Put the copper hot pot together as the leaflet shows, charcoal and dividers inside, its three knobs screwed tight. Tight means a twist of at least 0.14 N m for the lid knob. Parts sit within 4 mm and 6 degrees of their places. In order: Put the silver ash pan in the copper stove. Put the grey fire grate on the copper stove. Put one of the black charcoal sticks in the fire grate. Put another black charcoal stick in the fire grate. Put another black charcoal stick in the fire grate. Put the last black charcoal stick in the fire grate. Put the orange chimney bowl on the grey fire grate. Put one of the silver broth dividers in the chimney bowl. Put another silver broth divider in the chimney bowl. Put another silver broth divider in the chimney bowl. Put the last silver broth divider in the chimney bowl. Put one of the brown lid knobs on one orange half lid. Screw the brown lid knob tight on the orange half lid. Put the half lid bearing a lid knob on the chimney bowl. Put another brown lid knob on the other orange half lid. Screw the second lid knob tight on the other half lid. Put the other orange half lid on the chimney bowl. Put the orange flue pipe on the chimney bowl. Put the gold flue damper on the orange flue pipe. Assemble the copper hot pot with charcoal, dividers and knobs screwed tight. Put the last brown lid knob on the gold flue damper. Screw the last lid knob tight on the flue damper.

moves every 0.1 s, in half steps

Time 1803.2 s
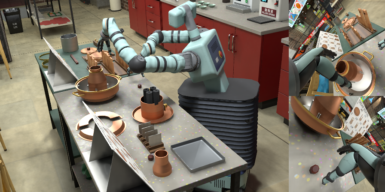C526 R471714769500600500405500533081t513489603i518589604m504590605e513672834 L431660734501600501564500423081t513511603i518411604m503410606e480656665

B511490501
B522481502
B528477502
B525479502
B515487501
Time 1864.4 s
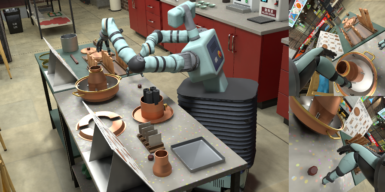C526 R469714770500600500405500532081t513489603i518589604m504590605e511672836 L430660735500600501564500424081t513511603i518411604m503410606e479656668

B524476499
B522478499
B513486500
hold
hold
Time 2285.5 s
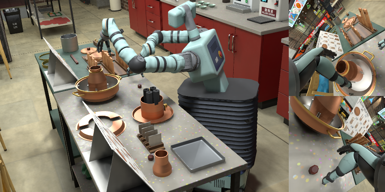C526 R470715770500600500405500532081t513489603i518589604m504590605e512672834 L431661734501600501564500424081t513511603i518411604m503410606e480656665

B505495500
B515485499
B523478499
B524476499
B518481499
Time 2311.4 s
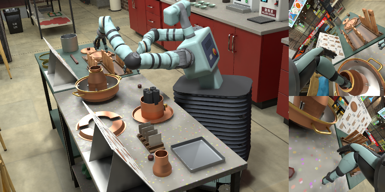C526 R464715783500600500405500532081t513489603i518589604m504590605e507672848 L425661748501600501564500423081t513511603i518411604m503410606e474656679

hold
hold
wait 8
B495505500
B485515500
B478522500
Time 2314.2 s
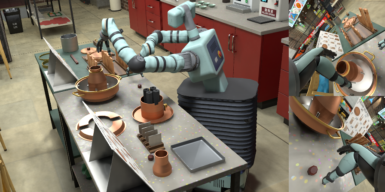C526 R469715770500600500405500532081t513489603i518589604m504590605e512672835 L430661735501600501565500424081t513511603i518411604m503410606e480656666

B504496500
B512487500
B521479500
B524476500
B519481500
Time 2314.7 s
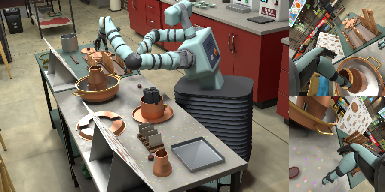C526 R464715783500600499405501532081t513489603i518589604m504590605e508673846 L424661748501600500565499424081t513511603i518411604m503410606e475656677

B510491500
hold
hold
hold
hold
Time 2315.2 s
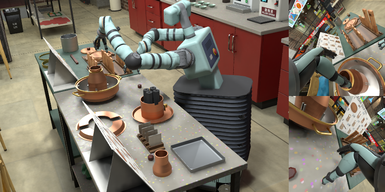C526 R464714783500600500405500532081t513489603i518589604m504590605e506672848 L425660747500600501565500424081t513511603i518411604m503410606e474656679

hold
hold
hold
hold
hold
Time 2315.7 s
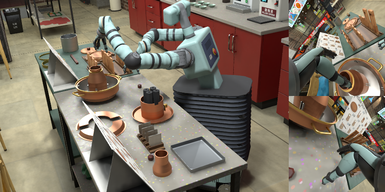C526 R464715783500600500405500532081t513489603i518589604m504590605e506672848 L424661748500600501565500424081t513511603i518411604m503410606e474656679

hold
hold
hold
hold
hold
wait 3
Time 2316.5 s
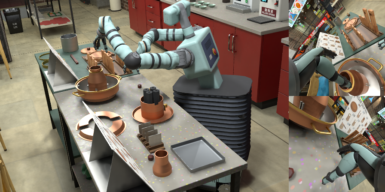C526 R464715783500600500405500532081t513489603i518589604m504590605e506672848 L424661748501600501565500424081t513511603i518411604m503410606e474656679

hold
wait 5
B496504500
B486513500
B477522501
B474524501
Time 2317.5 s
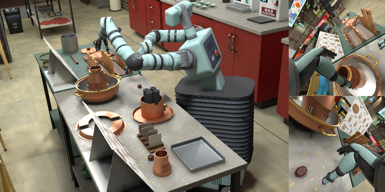C526 R468715775500600500405500532081t513489603i518589604m504590605e509672841 L428660739500600500565500424081t513511603i518411604m503410606e477656672

B478520501
B489510501
hold
hold
hold
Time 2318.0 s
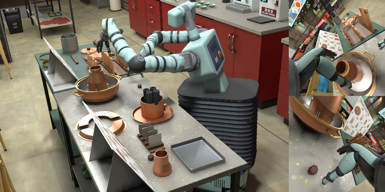C526 R469715771500600499405501532081t513489603i518589604m504590605e512673835 L430661735501600500565499424081t513511603i518411604m503410606e480657666

hold
hold
hold
hold
hold
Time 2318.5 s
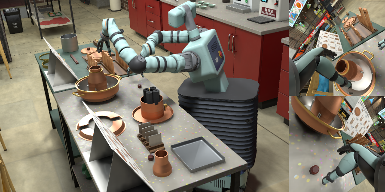C526 R470715769500600500405500532081t513489603i518589604m504590605e512673834 L431661733501600501565500424081t513511603i518411604m503410606e481656665

hold
hold
hold
hold
hold
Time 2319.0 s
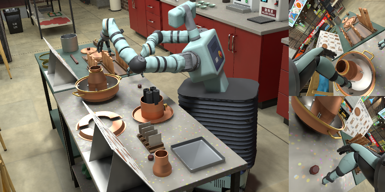C526 R470715769500600500405500532081t513489603i518589604m504590605e512672834 L431661733501600501565500424081t513511603i518411604m503410606e481656665

B506494500
B516485499
B524479499
B525478499
B518484499
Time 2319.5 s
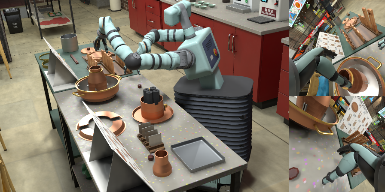C526 R464715783501600499405501532081t513489603i518589604m504590605e507673846 L424661748501600500565499424081t513511603i518411604m503410606e475656677

hold
hold
hold
hold
hold
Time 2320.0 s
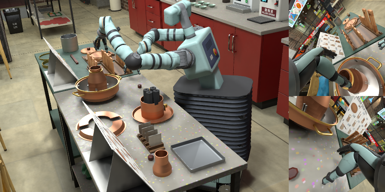C526 R464715782500600500405500532081t513489603i518589604m504590605e506672847 L425661746501600501565500424081t513511603i518411604m503410606e474656678

hold
hold
hold
hold
hold
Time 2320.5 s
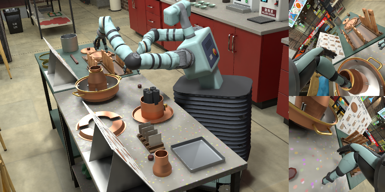C526 R464715782500600500405500532081t513489603i518589604m504590605e506672847 L425660747500600501565500424081t513511603i518411604m503410606e474656678

hold
hold
hold
hold
hold
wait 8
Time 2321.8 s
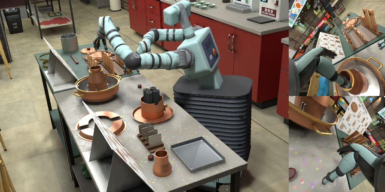C526 R464715782500600500405500532081t513489603i518589604m504590605e506672847 L424661747501600501565500424081t513511603i518411604m503410606e474656678

B499501500
B491508500
B481517501
B475522501
B477521501
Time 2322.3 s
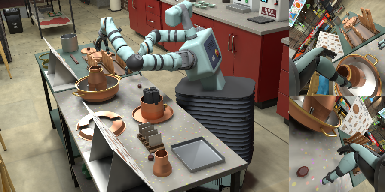C526 R467715776500600499405500532081t513489603i518589604m504590605e510672838 L427661741501600500565500424081t513511603i518411604m503410606e479656669

B487512501
hold
hold
hold
hold
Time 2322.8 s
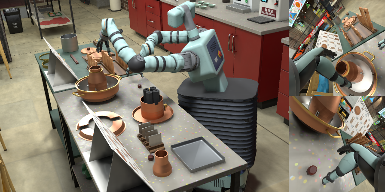C526 R469715771500600499405501532081t513489603i518589604m504590605e512673835 L430661736501600500565499424081t513511603i518411604m503410606e480656666

hold
hold
hold
hold
hold
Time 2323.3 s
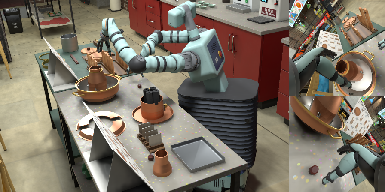C526 R470715769500600500405500532081t513489603i518589604m504590605e512673834 L430661734501600501565500424081t513511603i518411604m503410606e480656665

hold
hold
hold
hold
B506494499
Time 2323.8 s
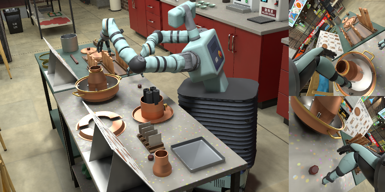C526 R470715769500600500405500532081t513489603i518589604m504590605e512672834 L431661734501600501565500424081t513511603i518411604m503410606e480656665

B516484498
B523477498
B522477497
B515484498
R508492490
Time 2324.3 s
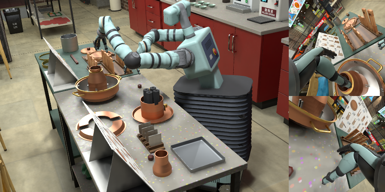C526 R464716785501600499406501533081t513489603i518589604m504590605e508673848 L424661751501600500564499423081t513511603i518411604m503410606e474656679

hold
hold
hold
hold
hold
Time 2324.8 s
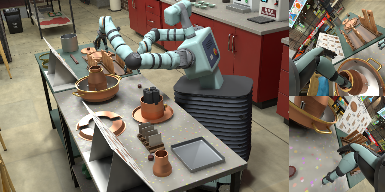C526 R465715784500600500405500533081t513489603i518589604m504590605e508673848 L425661748501600500564500423081t513511603i518411604m503410606e474656679

hold
hold
hold
hold
hold
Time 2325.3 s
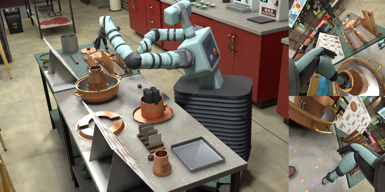C526 R465715783500600500405500533081t513489603i518589604m504590605e507673848 L425661748501600501564500423081t513511603i518411604m503410606e475656679

hold
hold
hold
hold
hold
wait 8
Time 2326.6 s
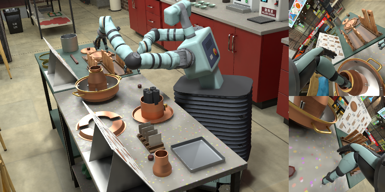C526 R465715783500600500405500533081t513489603i518589604m504590605e507673848 L425661748501600501564500423081t513511603i518411604m503410606e475656679

B494506500
B485517500
B478525500
B477525501
B483518501
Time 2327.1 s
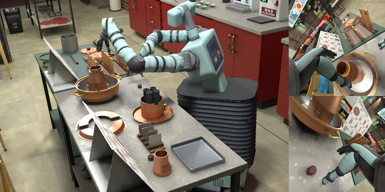C526 R470714769500600501405500532081t513489603i518589604m504590605e511672836 L431660733500600501564501423081t513511603i518411604m503410606e479656667

hold
hold
hold
hold
hold
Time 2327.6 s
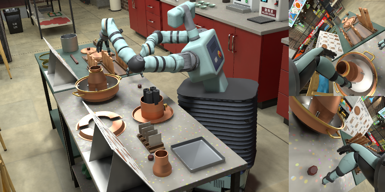C526 R469715770500600500405500532081t513489603i518589604m504590605e512673834 L430661735501600500564500423081t513511603i518411604m503410606e479656665

hold
hold
hold
hold
hold
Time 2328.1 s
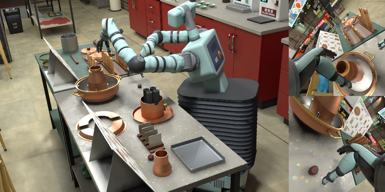C526 R470715770500600500405500533081t513489603i518589604m504590605e512673834 L430661734501600500564500423081t513511603i518411604m503410606e480656665

hold
hold
hold
B502498500
B511490500
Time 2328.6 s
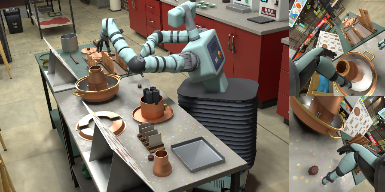C526 R469714770500600500405500532081t513489603i518589604m504590605e512673834 L430660734500600501564500423081t513511603i518411604m503410606e479656666

B521480501
B525475502
B522478501
B512487500
hold
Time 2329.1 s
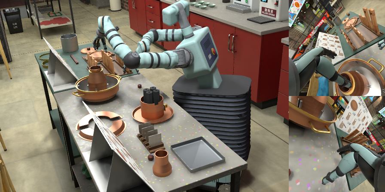C526 R463716785501600499405501532081t513489603i518589604m504590605e506672848 L423661750501600500564499424081t513511603i518411604m503410606e474656679

hold
hold
hold
hold
hold
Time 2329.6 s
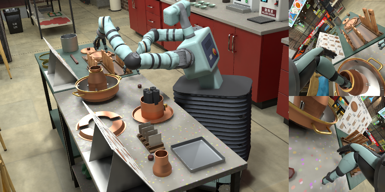C526 R464715783500600500405500532081t513489603i518589604m504590605e506673848 L424661748501600500565500424081t513511603i518411604m503410606e474656679

hold
hold
hold
hold
hold
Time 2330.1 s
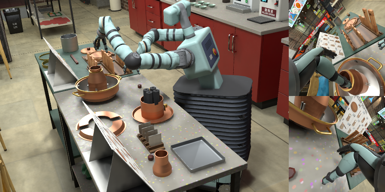C526 R464715783500600500405500532081t513489603i518589604m504590605e506673848 L425661747501600501565500424081t513511603i518411604m503410606e474656679

hold
hold
hold
hold
hold
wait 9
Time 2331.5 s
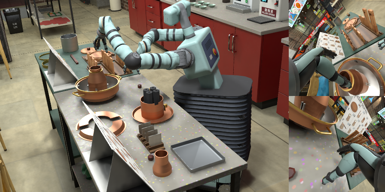C526 R464715783500600500405500532081t513489603i518589604m504590605e506673848 L425661747501600501565500424081t513511603i518411604m503410606e474656679

B497503500
B488511500
B478519499
B474523499
B478520500
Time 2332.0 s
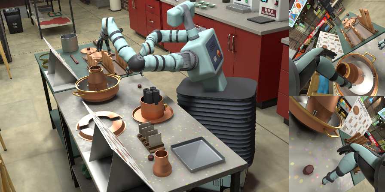C526 R470714771500600500405500532081t513489603i518589604m504590605e511672838 L431660735500600501564501424081t513511603i518411604m503410606e479656669

B488510500
hold
hold
hold
hold
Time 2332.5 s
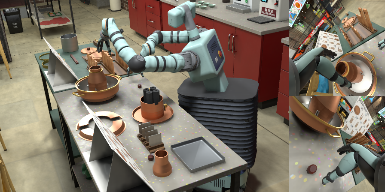C526 R470715771500600499405501533081t513489603i518589604m504590605e513673835 L430661736501600500564499423081t513511603i518411604m503410606e480656666

hold
hold
hold
hold
hold
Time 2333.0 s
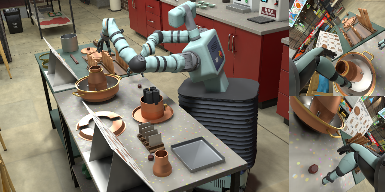C526 R470715770500600500405500532081t513489603i518589604m504590605e513673835 L431661735501600500564500424081t513511603i518411604m503410606e480656666

hold
hold
hold
hold
B506494500
